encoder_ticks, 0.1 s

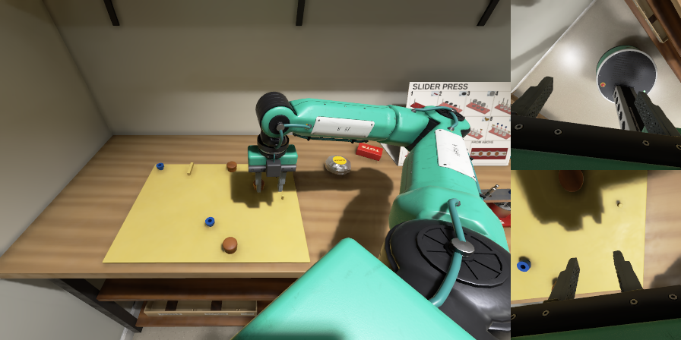R joints 79 73 -70 133 -87 99 -85, 408 -318 123, 1 0 -100, -57 -82 -1, 46. L joints 7 122 23 126 132 -93 42, 350 352 328, 0 1 -100, 0 -100 -1, 110. Torso joints 611. Base. Head -37 42. Camera 120 -51 530, 59 -45 -67, -61 -80 0
2949,2874,1249,3566,1063,3171,1082,46,2124,3432,2308,3484,3555,994,2525,110,611,0,0,2048,1624,2521

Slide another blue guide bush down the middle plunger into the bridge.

2938,2768,1236,3538,1031,3177,1114,46,2124,3431,2307,3485,3555,994,2525,110,611,0,0,2048,1626,2521
